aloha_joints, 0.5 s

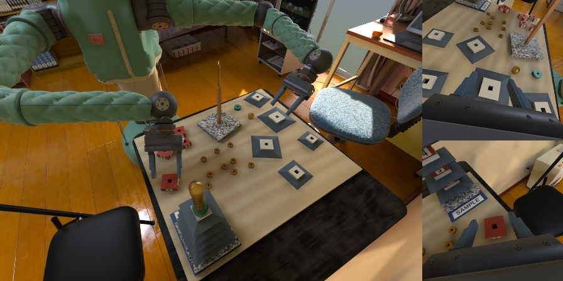R joints 90 6 -99 95 -138 90 101, 817 212 810, 73 -13 -67, -15 -99 2, 68. L joints -46 80 45 98 -50 69 -74, 616 672 819, 33 -69 -64, -91 -42 -1, 66. Torso joints 485. Camera 1132 310 1319, -63 9 -77, 19 98 -4
[-0.803, 1.396, 0.788, 1.708, -0.871, 1.213, -1.295, 0.60, 1.579, 0.100, -1.723, 1.652, -2.401, 1.576, 1.758, 0.61, 0.485]

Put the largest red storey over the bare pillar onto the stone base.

[-0.805, 1.421, 0.782, 1.696, -0.885, 1.263, -1.312, 0.60, 1.569, 0.102, -1.717, 1.650, -2.411, 1.574, 1.783, 0.61, 0.485]
